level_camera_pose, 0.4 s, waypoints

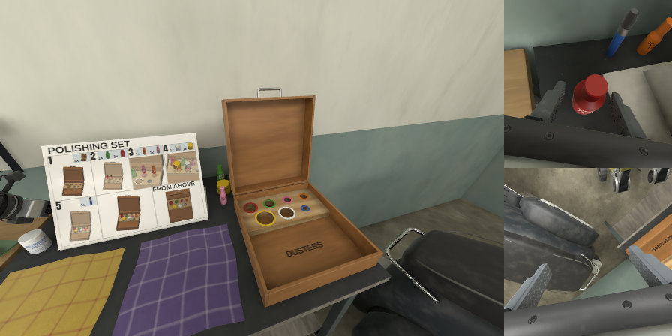R 425 65 38, 0 100 0, -97 0 25, 110. L -641 409 428, 10 71 70, 99 0 -14, 63. Base. Head 15 30. Camera 452, 0 50 86, 100 0 0
R606516260500600500403500525110 L340602357510571570599500486063 B500500500 E500500

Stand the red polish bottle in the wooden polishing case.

R606516259 L340603357510571570599500486063
